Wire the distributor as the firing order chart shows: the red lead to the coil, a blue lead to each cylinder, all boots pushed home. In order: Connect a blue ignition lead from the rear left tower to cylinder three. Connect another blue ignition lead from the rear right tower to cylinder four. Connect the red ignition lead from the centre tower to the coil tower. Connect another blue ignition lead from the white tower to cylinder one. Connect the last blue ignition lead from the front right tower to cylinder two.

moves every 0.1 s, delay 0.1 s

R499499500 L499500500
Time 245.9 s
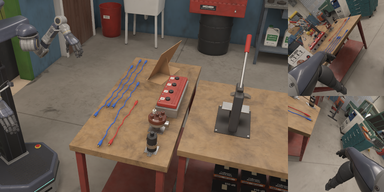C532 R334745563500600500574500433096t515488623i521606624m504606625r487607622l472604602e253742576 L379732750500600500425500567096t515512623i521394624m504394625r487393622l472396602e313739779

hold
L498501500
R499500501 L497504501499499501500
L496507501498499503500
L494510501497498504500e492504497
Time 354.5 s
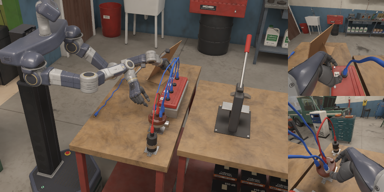C532 R504742616562578487479500402021t515521625i515572626m507543574r490540565l478540558e432697590 L547744714562579498494502400021t515479624i515428625m506457574r490459564l478460558e449745708

R468492509495494509500 L476491505508507506500
R472498508493492512500 L484498504511510508500l500500501
R476501509492490513500l500499501 L489499504512511508500
R476503509492490514500 L489501504512511509500l501501501
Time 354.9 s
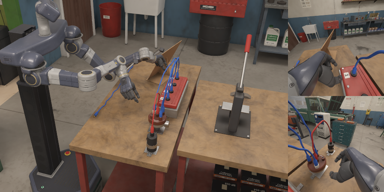C532 R490741621548586485494486401021t515521625i515572626m507543574r490540566l479539559e431694588 L539742717552585504478518404021t515479624i515428625m506457574r490460566l478460559e446749711

R476502509492490514500e500487504 L489500503512512509500
R476502508492490514500e500477508 L489500503512512509500
R476502508492490514500e499473510 L488500503512511508500
R476502508492490514500e499475513 L488500504512511508500
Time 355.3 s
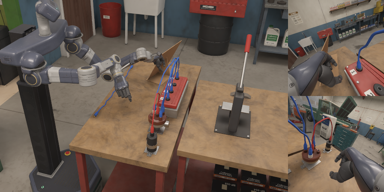C532 R481743624534592481511476404021t515521625i515572626m507543574r490540566l479539560e431685591 L534743719543590510461529413021t515479624i515428625m506457574r490460566l479461559e443752715

R476502509492490513500e498475514 L489500503512511508500
R476502509492490513500e497475516 L489500503512511508500
R475502508493490514500e496477517 L489501503512512509500
R475502508493491514500e498486514 L489501503512512509500
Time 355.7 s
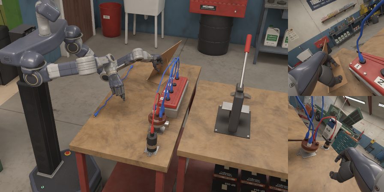C532 R470744628518595474531469410021t515521625i515572626m507543574r490540566l479539560e430675598 L530743721534592521442538428021t515479624i515428625m506457574r490460566l479461559e440754719

R476503508492491514500e500494513 L488500503512511508500
R477504508492490514500e499492516 L488501502512511508500
R484503506494492510500e498491513 L491500502509508506500
R492500503e499495506 L496499501504504503500
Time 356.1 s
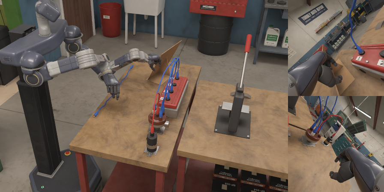C532 R460745631505594465549468419021t515521625i515572626m507543574r490540566l479539560e429671604 L525744722527591531428541445021t515479624i515428625m506457574r490460566l479461559e437756722

hold
hold
hold
R499500499 L498499499
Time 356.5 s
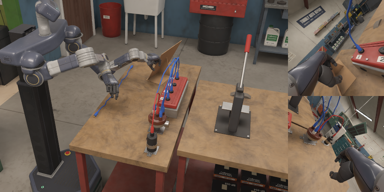C532 R460745631504594465550468419021t515521625i515572626m507543574r490540566l479539560e429670605 L525744723527591532426541446021t515479624i515428625m506457574r490460566l479461559e437756722

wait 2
R498500499
hold
R499500499
hold
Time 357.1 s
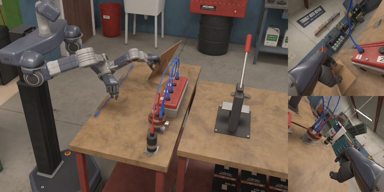C532 R460746631504594465550468419021t515521625i515572626m507543574r490540566l479539560e429671605 L525744723527591532427541446021t515479624i515428625m506457574r490460566l479461559e437756722

R497500500499499501500 L498499500501501501500
R490504503496495506500 L494500501506505504500
R484508506494492511500 L490500502510509507500
R481509507493490513500 L488501503512511508500
R481509507492490513500 L488501503512512508500
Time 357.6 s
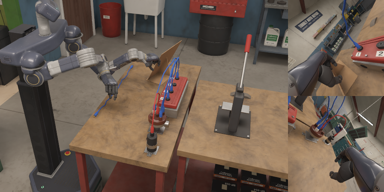C532 R455748633497591459560469426021t515521625i515572626m507543574r490540566l479539560e430673608 L523744724524589539419540457021t515479624i515428625m506457574r490460566l479461559e435758724

R480509507492490514500e500501517 L488501502512512509500
R481509507492490514500e498496521 L488501503512511509500
R481509507492490513500e499499520 L487502503512511509500
R481510507492490513500e501506517 L487501503512511508500
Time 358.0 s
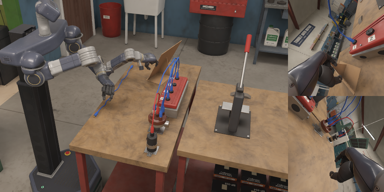C532 R447752636486584447576475440021t515521625i515572626m507543574r490540566l479539560e430673616 L518745726520584551408535479021t515479624i515428625m506457574r490460566l479461559e431760727

R481510507492490513500e501508516 L488501503512511508500
R481510507493490513500 L488502503512511509500
R480510507493490514500e499507518 L486502508511511508500
R480511507492490513500e497502521 L484504515510510507500
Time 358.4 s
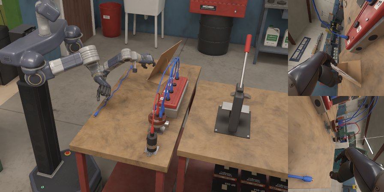C532 R439756639479573435588486456021t515521625i515572626m507543574r490540566l479539560e430676623 L513746728520576562403524501021t515479624i515428625m506457574r490460566l479461559e426762730

R481512506493491512500e497505520 L480506528508507505500
R483515504494492511500e500511514 L477508539506505504500
R488523499496494508500e502519511 L476509545505504504500
R492530495498497504500e503522508 L476510546504504503500
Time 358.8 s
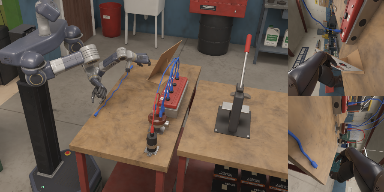C532 R431762641476562425595498469021t515521625i515572626m507543574r490540566l479539560e430681631 L504749742521570568402516514021t515479624i515428625m506457574r490460566l479461559e412767732

R495527494 L476510546504504503500
R497519495 L475509547505504503500
R499509497 L475510547505504503500
R499502499 L475510547505504503500
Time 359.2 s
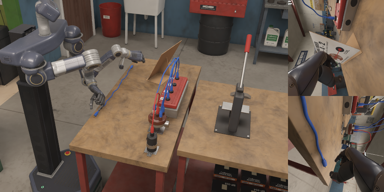C532 R430773639476560424595500470021t515521625i515572626m507543574r490540566l479539560e431687632 L493754766522566572403509522021t515479624i515428625m506457574r490460566l479461559e399771728

L475510547505505504500
L475510546505505504500
L477511545505504503500
L479515541504503502500
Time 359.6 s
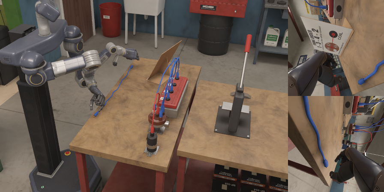C532 R430772639476560424595500470021t515521625i515572626m507543574r490540566l479539560e431687632 L483759787524562575404502529021t515479624i515428625m506457574r490460566l479461559e394772727

L486523530502502502500
L494529519502501501500
L499526510
L500519504
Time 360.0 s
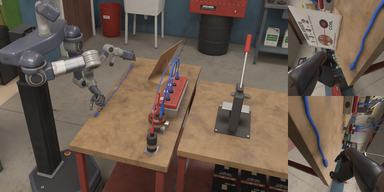C532 R430772639476560424595500470021t515521625i515572626m507543574r490540566l479539560e431687632 L480769797525560576405500531021t515479624i515428625m506457574r490460566l479461559e392773724

L499509501500500500500
hold
hold
hold
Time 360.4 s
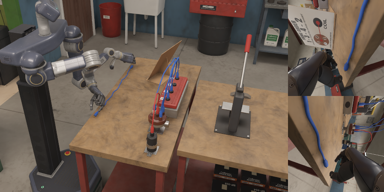C532 R430772639476560424595500470021t515521625i515572626m507543574r490540566l479539560e431687632 L480772797525560576405500531021t515479624i515428625m506457574r490460566l479461559e392773723

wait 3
L499498499
hold
hold
R499501499t500502500i500499500 L499500499
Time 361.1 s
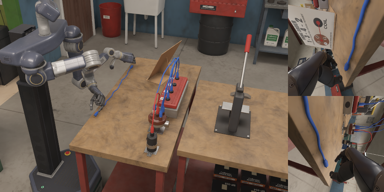C532 R430772639476560424595500470021t515521625i515572626m507543574r490540566l479539560e431687632 L480772797525560576405500531021t515479624i515428625m506457574r490460566l479461559e392773723

R499507499t500506500i500495500 L499506498t499496500i500505500
R499513499t500506500i500495500 L499512498
R499515499t500506500i500494500 L499515498t500496500i500505500
R499515499t500506500i500494500 L499515499t500496500i500505500
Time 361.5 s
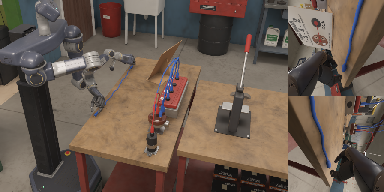C532 R430777639476560424595500470012t515528625i515567626m507543574r490540566l479539560e431691633 L480777797525560576405500531015t515475624i515433625m507457574r490460566l479461559e391773720

R499512500t499505500i500494500 L499512499i500505500
R499508500t499506500i500494500e499504504 L498508500t500496500i500505500
R499504499t500506500i501494500 L498504500t500496500i501505500
Rt501503499i501496499 Lt500496500i501505500
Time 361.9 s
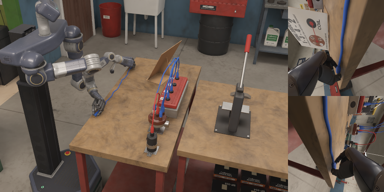C532 R430781639476560424595500470004t514533625i515561626m507543574r490540566l479539560e431693634 L480781797525560576405500531008t515470624i515439626m507457574r490460566l479461559e391773719

Rt502508497i501491497m500500499r500500499l500501499 Lt500496500i501505500
R498501499t503514494i502485494m500500497r500500497l501500497 Lt500499500i500503499
Rt503517494i503484494l501500497 Lt501493498i501508497m500500499r500500499l500500499
Rt503516495m500500497r500500497l501500497 L499499499t501487496i502514495m500500497r500500497l500500497
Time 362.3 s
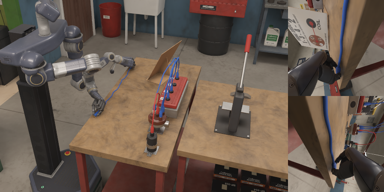C532 R430781639476560424595500470003t514534624i516560625m507543571r490540563l479539557e431693634 L480781797525560576405500531005t515469624i516441625m507457574r490460566l479461559e391773719

Rm500500497r500500497l501500497 Lt502484495i503515495
R499500500m500500497r500500497 Lt502484495i503515495m500500497r500500497l501499497
R499496501m500500497r500500497l500500498 L499495498m500500497r500500497
R499492502 L498491497i502516494m500500497l501499498
